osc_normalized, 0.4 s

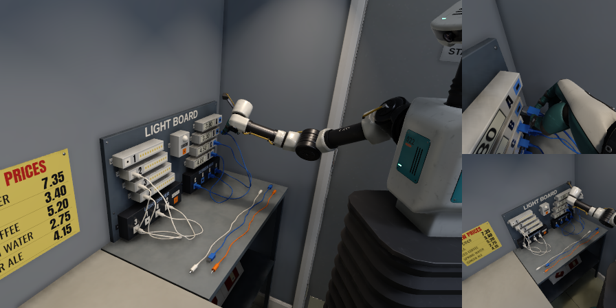R 473 -741 256, 52 -32 -79, -55 -83 -3, 4, tips 17 34 124, 16 59 125, 6 45 62, -10 43 55, -22 42 50. Base. Camera 556 630 701, -8 -92 -38, -100 6 6

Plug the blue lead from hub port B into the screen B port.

[0.006, 0.001, 0.012, -0.028, 0.126, 0.135, 1.00, 0.000, 0.000, 0.000, 0.000, 0.000, 0.000, 0.000, 0.000, 0.000, 0.000, 0.000, 0.000, 0.000, 0.000, 0.000, 0.000, 0.000, 0.000]
